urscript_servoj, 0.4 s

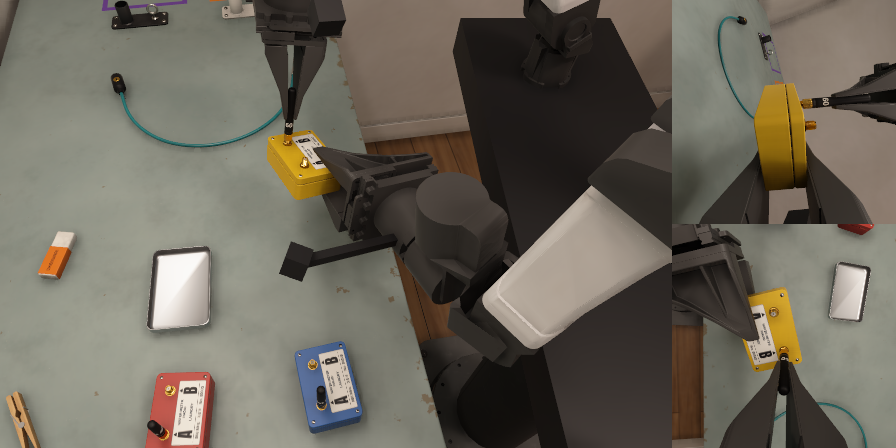R joints 19 16 88 64 79 102, 416 -99 185, 12 25 -96, 98 12 16, 7. L joints 48 30 142 -74 74 -104, 386 -70 127, 44 -89 -14, -13 -21 97, 27. Camera 381 296 559, -2 -56 -83, -100 2 1
servoj([0.3275, 0.2826, 1.5408, 1.1153, 1.3716, 1.7832]) # right
rq_move(230) # right
servoj([0.8383, 0.5295, 2.4827, -1.2949, 1.2961, -1.8199]) # left
rq_move(162) # left

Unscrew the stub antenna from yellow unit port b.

servoj([0.3481, 0.4262, 1.3119, 1.2016, 1.3827, 1.0133]) # right
rq_move(255) # right
servoj([0.8380, 0.5295, 2.4827, -1.2949, 1.3039, -1.8170]) # left
rq_move(196) # left
